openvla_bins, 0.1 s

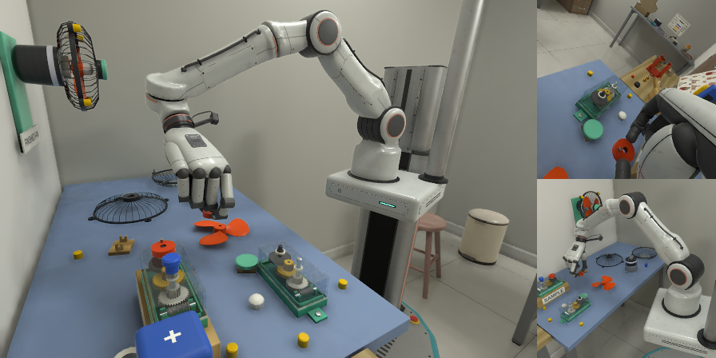R -130 82 603, -4 97 26, 68 21 -71, 17, tips 24 40 154, 24 91 156, 10 64 89, -14 61 79, -31 60 72. Base. Camera 1176, 4 -96 -29

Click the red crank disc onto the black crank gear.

140 129 125 129 115 124 2 128 128 128 128 128 128 128 128 128 128 128 128 128 128 128 128 128 128
